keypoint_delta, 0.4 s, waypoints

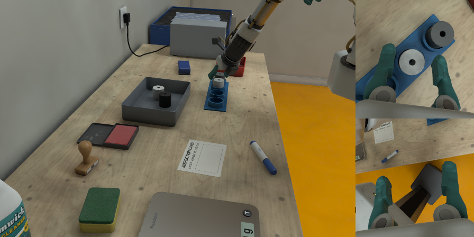R 388 120 980, -55 82 -16, 9 25 96, 72. L 167 415 1144, -26 80 54, 90 1 43, 52. Camera 484, 2 47 88, 100 -4 0

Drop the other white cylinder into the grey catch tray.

R500500500 L499525500481499492520500511
